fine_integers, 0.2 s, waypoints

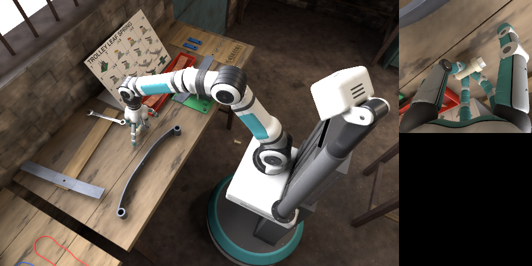R 646 112 886, 0 5 -100, 100 -1 0, 18, tips 0 -15 147, 89 -29 145, 11 14 146, -11 14 146, -89 -29 145. Base. Camera 84 594 1923, 25 -47 -85, -89 -46 0
64595,11181,88630,-22081,-21860,-495,1831,0,-1541,14691,8936,-2919,14529,1125,1399,14602,-1095,1441,14649,-8929,-2922,14486,0,0,0

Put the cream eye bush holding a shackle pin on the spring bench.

64572,11342,87899,-22178,-21762,-473,327,0,439,13496,8924,-2923,14536,1057,-24,13893,-1000,177,14106,-9021,-2969,14476,0,9,0
